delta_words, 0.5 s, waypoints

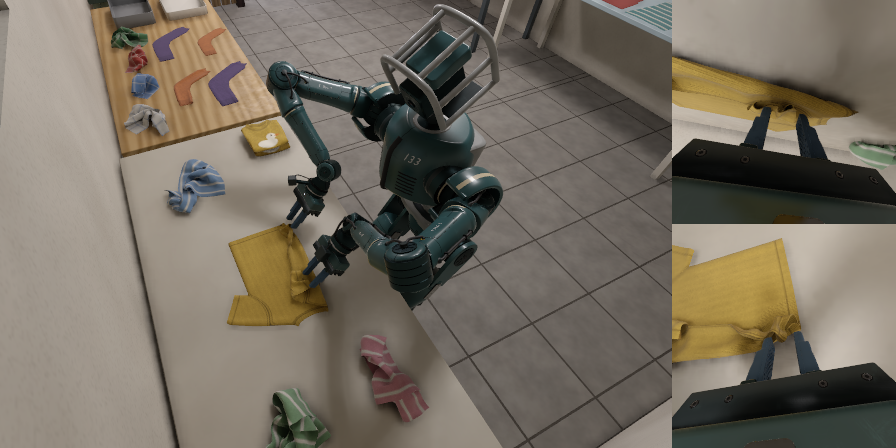R -126 980 827, -55 79 -27, -44 0 90, 29. L -61 978 614, -60 74 -30, 44 0 -90, 36. Base. Camera 1879, 1 77 64, 100 -1 0

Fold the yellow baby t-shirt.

R left 11 down 11 near 6 tipaway 0 L left 13 down 14 near 6 tipaway 0
